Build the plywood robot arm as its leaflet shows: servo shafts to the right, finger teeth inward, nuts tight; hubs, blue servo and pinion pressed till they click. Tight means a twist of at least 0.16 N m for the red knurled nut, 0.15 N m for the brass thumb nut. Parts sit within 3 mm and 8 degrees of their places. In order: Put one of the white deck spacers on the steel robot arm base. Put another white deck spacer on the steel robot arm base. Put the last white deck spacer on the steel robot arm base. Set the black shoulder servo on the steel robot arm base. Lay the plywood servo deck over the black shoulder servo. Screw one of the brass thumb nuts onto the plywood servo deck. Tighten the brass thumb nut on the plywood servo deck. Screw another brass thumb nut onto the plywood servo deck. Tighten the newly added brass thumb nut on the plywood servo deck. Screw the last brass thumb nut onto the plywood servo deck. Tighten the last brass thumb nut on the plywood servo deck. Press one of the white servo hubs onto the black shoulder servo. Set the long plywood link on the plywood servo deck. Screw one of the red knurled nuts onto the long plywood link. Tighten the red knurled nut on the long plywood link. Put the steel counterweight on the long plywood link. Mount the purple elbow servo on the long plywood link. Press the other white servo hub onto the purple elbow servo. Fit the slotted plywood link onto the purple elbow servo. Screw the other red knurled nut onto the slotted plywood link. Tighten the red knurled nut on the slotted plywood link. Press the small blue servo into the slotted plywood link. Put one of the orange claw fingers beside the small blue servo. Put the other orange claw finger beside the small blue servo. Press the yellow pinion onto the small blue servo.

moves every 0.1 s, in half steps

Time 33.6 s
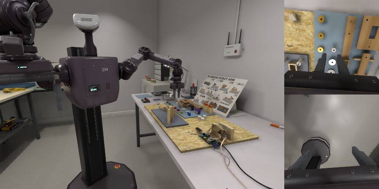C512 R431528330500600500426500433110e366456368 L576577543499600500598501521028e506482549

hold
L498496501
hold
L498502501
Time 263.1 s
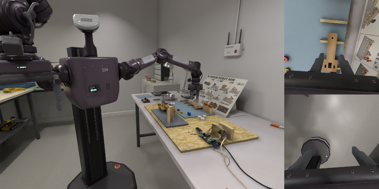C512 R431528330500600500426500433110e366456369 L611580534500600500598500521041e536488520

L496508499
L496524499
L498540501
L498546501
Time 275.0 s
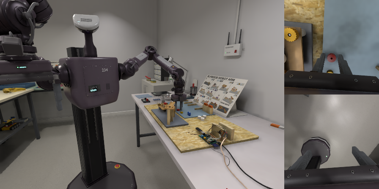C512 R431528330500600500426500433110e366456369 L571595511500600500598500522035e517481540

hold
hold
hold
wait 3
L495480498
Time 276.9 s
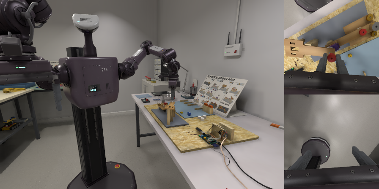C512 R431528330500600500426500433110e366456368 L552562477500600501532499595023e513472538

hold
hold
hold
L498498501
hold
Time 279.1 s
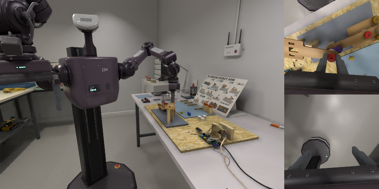C512 R431528330500600500426500433110e366456368 L552566477501600500529500596023e515474538

hold
hold
hold
hold
hold
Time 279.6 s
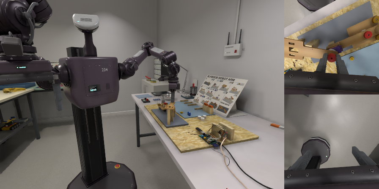C512 R431528330500600500426500433110e366456368 L552566477500600500529500596023e515474538

L496500501500544500500
L496500501500590500500
L498500501500606500500
L498500501500608500500e495476485
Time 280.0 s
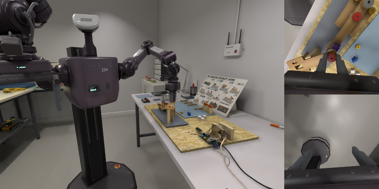C512 R431528330500600500426500433110e366456368 L552566477500600500581500559023e513472537

L498500501500608500500
L498500501500608500500
L498500501502608499500
L498500501502608499500e493476479
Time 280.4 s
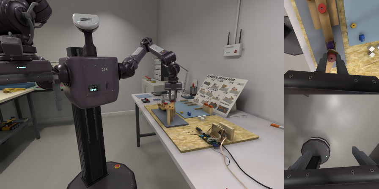C512 R431528330500600500426500433110e366456368 L552566477500600500598500481023e512467534

L499500503500606500500
L499500503500606500500
L499500503500608500500e503498497
L498500501500608500500
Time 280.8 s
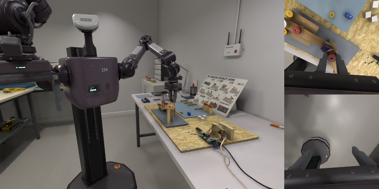C512 R431528330500600500426500433110e366456369 L551566477500600500553500415023e510463531

L498500501500608500500e504502499
L498500501499608498500e505506502
L498500501499606498500
L499500503500606500500e504502501
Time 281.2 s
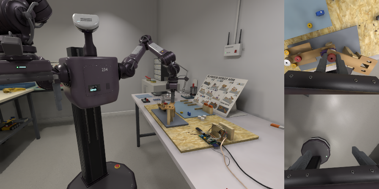C512 R431528330500600500426500433110e366456368 L551566477500600500475500403023e510463531

L498500501500608500500
L500500500500608500500e506506500
L498500501500608500500e507508502
L498500501500608500500
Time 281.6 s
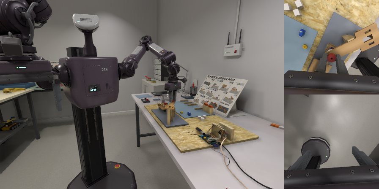C512 R431528330500600500426500433110e366456368 L551566477500600500412500452023e511464531

L498500501500608500500e504504501
L498500501500606500500
L498500501500608500500e501498496
L498500501500608500500e505506502
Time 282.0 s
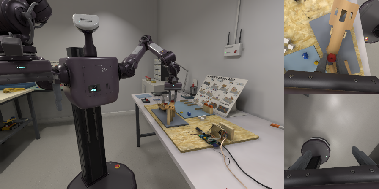C512 R431528330500600500426500433110e366456369 L551566477500600501405500532023e510463531

L498500501500606500500
L498500501498600501510
L498500501498562501507
L498500501500522500500
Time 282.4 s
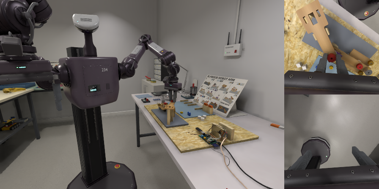C512 R431528330500600500426500433110e366456369 L551566477500600500438500578023e509462530

hold
hold
hold
L498498501500492500500
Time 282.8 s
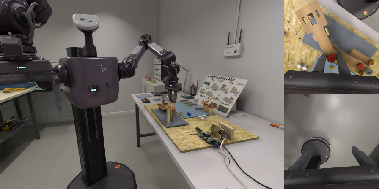C512 R431528330500600500426500433110e366456369 L551566477500600500438500578030e509462530

L498498501500454500500
L499498503500414500500
L501500502499396498500
L501500502499392498500
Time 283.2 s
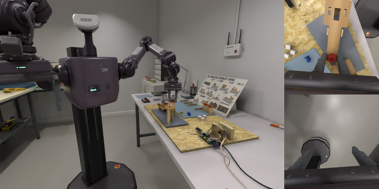C512 R431528330500600500426500433110e366456368 L552566477500600500403500526030e511465533

L498498501500392500500
L496498501500394500500
L498498501500394500500
L498500501500392500500
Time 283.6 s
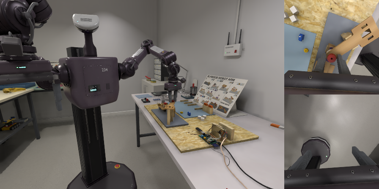C512 R431528330500600500426500433110e366456368 L552566477500600500415500447030e513470536

L498498501500392500500
L498498501500392500500
L498498501499392498500e501496497
L499498503499394498500
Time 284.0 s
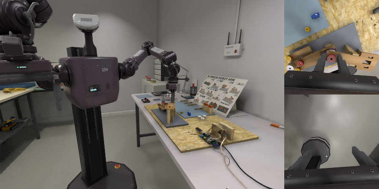C512 R431528330500600500426500433110e366456368 L552566477500600500481500402030e514473537

L497498503500394500500e506506498
L498500501500394500500e501494491
L498500501500392500500e501492491
L498498501500392500500
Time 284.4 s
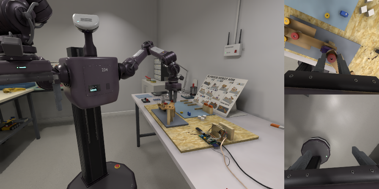C512 R431528330500600500426500433110e366456368 L552566477500600500558500419030e514472537

L498498501500392500500e506504498
L499498503500394500500e500494494
L498498501500394500500
L496498501500392500500e502500499
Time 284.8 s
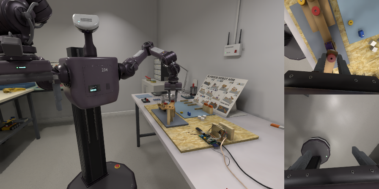C512 R431528330500600500426500433110e366456369 L552566477500600500599500487030e514473537

L498498501499392498500e500492494
L498498501500392500500
L498500501498392501500e507510502
L499500503500394500500e499494496
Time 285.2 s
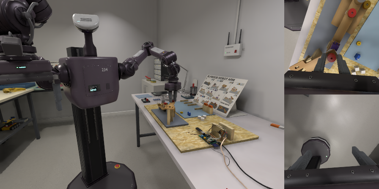C512 R431528330500600500426500433110e366456368 L552566477500600500577500564030e515474537

L499498503500394500500
L496498501500400500500e505510502
L498498501500438500500
L498498501500478500500
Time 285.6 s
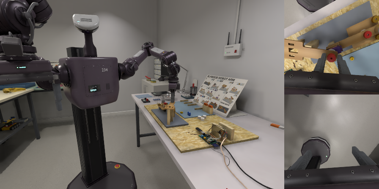C512 R431528330500600500426500433110e366456369 L552566477500600500529500596030e515474538

hold
L498500501500500500470
hold
hold
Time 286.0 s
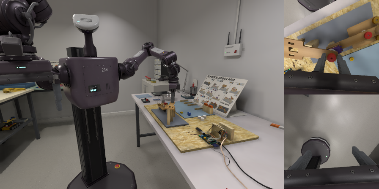C512 R431528330500600500426500433110e366456369 L552566477500600500529500596026e515474537

hold
hold
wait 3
L496498501499546498500
L496498501500592500500
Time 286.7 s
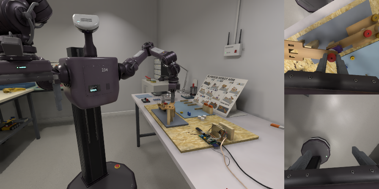C512 R431528330500600500426500433110e366456369 L552566477500600500542500591023e514474537

L498498501500606500500
L498498501500606500500e495476485
L498498501500608500500
L499498503500608500500
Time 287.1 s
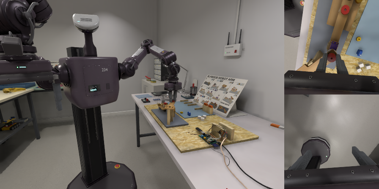C512 R431528330500600500426500433110e366456368 L552566477500600500595500532023e513469535

L499498503500608500500
L496498501500608500500e491474482
L496498501500606500500
L498498501499608498500
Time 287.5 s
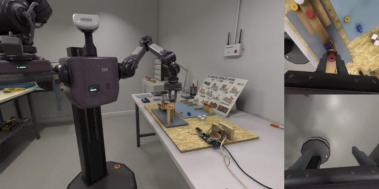C512 R431528330500600500426500433110e366456368 L552566477499600500588500453023e511464532

L499498503499608498500e501500497
L499498503502608499500
L498498501500608500500e506502498
L498498501500606500500e504506501
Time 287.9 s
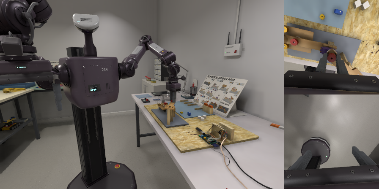C512 R431528330500600500426500433110e366456368 L551566477500600500525500403023e510463531

L498498501500606500500
L499498503500608500500e504502499
L498498501499608498500
L498500501499608498500e501496496
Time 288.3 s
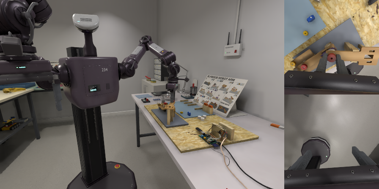C512 R431528330500600500426500433110e366456368 L551566477500600500447500416023e510463531

L498498501500606500500e507506502
L498498501500606500500
L500498500500608500500e503500497
L498498501500608500500e504504501
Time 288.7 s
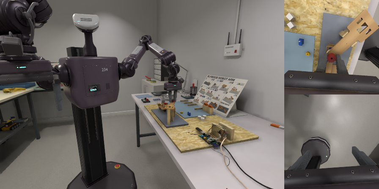C512 R431528330500600500426500433110e366456368 L552566477500600500402500481023e510463531

L498498501500608500500
L498498501500608500500e504502499
L498498501500606500500
L498498501500600500510
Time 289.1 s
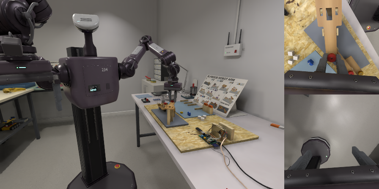C512 R431528330500600500426500433110e366456368 L552566477500600500419500559023e510463531

L498498501500562500507
L498498501500522500500
hold
L499500503500492500500
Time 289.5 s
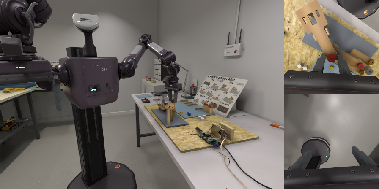C512 R431528330500600500426500433110e366456368 L552566477500600500439500579031e509461530

L499500503500452500500
L498498501500412500500
L498498501500396500500
L498498501499394498500
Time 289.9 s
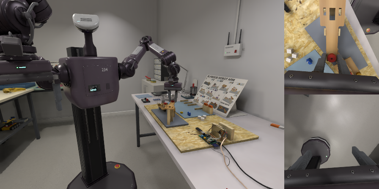C512 R431528330500600500426500433110e366456368 L552566477500600500407500536030e511465532

L498498501499392498500
L496500501500392500500
L498500501500392500500
L499500503500394500500
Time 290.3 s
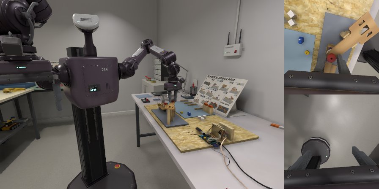C512 R431528330500600500426500433110e366456368 L552566477500600500410500456030e513470536

L499498503500394500500
L498498501500392500500
L498498501500392500500e503500497
L498498501500394500500
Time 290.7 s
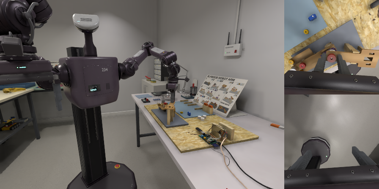C512 R431528330500600500426500433110e366456368 L552566477500600500471500404030e514473537

L496498501500394500500e504506501
L498498501499392498500e498492494
L499500503500392500500
L496500501500392500500e506508500
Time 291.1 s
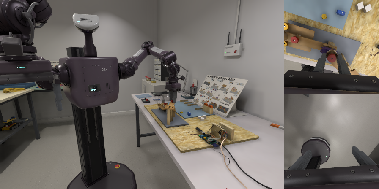C512 R431528330500600500426500433110e366456368 L552566477500600500550500413030e514473537

L498498501500392500500e502494493
L499498503500394500500e500492494
L498498501500394500500
L498500501500392500500e506504498
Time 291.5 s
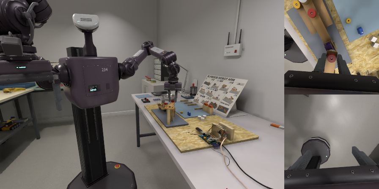C512 R431528330500600500426500433110e366456368 L551566477500600500597500477030e514473537

L499498503500392500500e500494494
L498498501500392500500
L497498499500392500500e504500499
L498498501500394500500e500492494
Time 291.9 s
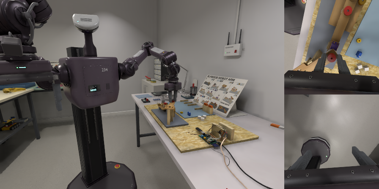C512 R431528330500600500426500433110e366456368 L552566477500600500583500556030e514473537

L497498503500394500500
L498500501500400500500
L498500501500438500500
L498500501500478500500
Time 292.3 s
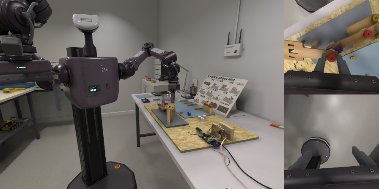C512 R431528330500600500426500433110e366456369 L552566477500600500531500595030e515475538

hold
L498498501500500500470
hold
hold
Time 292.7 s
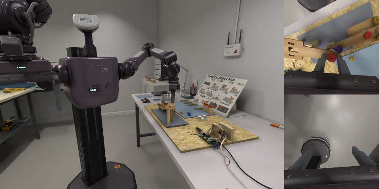C512 R431528330500600500426500433110e366456369 L552566477500600500529500596030e515475538

hold
hold
hold
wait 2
L496498501499546498500e495484491
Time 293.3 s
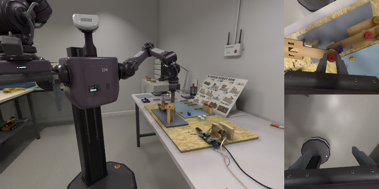C512 R431528330500600500426500433110e366456369 L552566477500600500533500594023e515475538

L496498501500592500500
L499498503500606500500
L498498501500606500500
L498498501500608500500e493476486
